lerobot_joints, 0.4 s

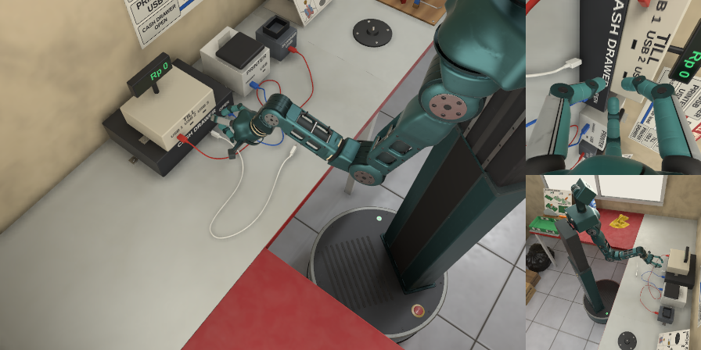R joints 40 10 104 7 -85 24, 476 -355 913, 57 -72 -40, -2 -50 87, 27, tips 0 -22 153, 19 11 152, -19 11 152. Torso joints 689. Base. Camera 514 425 1918, -9 -49 -87, -97 24 -3
{"j1.pos": 40.4, "j2.pos": 9.9, "j3.pos": 103.9, "j4.pos": 6.6, "j5.pos": -84.5, "j6.pos": 23.9, "grip.pos": 18, "thumb_x.pos": 0.0, "thumb_y.pos": -21.7, "thumb_z.pos": 152.5, "index_x.pos": 19.0, "index_y.pos": 11.0, "index_z.pos": 152.4, "middle_x.pos": -18.5, "middle_y.pos": 10.7, "middle_z.pos": 152.0, "t1.pos": 689.4, "forward.pos": 0.0, "left.pos": 0.0, "turn_left.pos": 0.0}

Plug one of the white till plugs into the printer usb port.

{"j1.pos": 38.6, "j2.pos": 10.8, "j3.pos": 102.1, "j4.pos": -3.2, "j5.pos": -85.6, "j6.pos": 12.1, "grip.pos": 18, "thumb_x.pos": 0.0, "thumb_y.pos": -21.5, "thumb_z.pos": 152.2, "index_x.pos": 18.0, "index_y.pos": 10.6, "index_z.pos": 152.3, "middle_x.pos": -18.7, "middle_y.pos": 10.6, "middle_z.pos": 152.0, "t1.pos": 689.4, "forward.pos": 0.0, "left.pos": 0.0, "turn_left.pos": 0.0}
